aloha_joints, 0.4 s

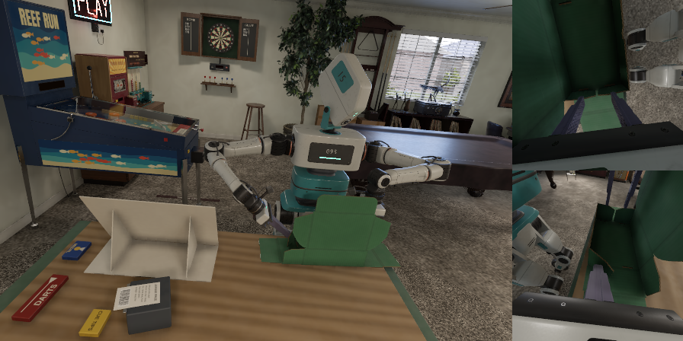R joints 72 74 -89 107 -50 57 -79, 395 -195 876, -2 75 -66, 100 3 0, 0. L joints 97 30 -96 104 -84 86 -16, 433 100 909, 0 -1 -100, -100 -2 0, 64. Torso joints 326. Base. Camera 1368 -394 1548, -92 4 -38, 1 100 9
[1.698, 0.532, -1.669, 1.808, -1.470, 1.507, -0.284, 0.50, 1.263, 1.296, -1.546, 1.866, -0.870, 1.002, -1.370, 0.00, 0.326, 0.000, 0.000, 0.000]

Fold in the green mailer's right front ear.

[1.690, 0.529, -1.679, 1.805, -1.483, 1.503, -0.286, 0.50, 1.167, 1.176, -1.532, 1.829, -0.810, 0.848, -1.404, 0.00, 0.325, 0.000, 0.000, 0.000]
